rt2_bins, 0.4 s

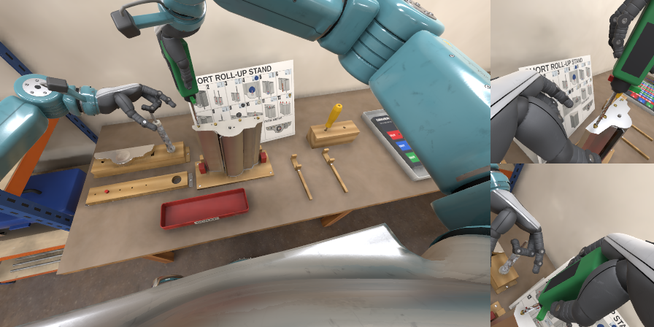R 515 26 398, 4 1 -100, 95 32 4, 36, tips 16 20 124, 23 71 125, 6 71 125. L 525 107 298, -46 -73 -50, -85 53 0, 50, tips 15 -2 124, 15 -91 126, 6 -43 74. Base. Camera 118 -17 622, 53 -13 -84, -24 -97 0

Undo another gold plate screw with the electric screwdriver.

0 128 127 140 128 128 128 200 127 128 128 128 128 128 128 128 128 128 128 128 128 128 128 122 128 128 128 128 128 128 128 128 128 128 128 128
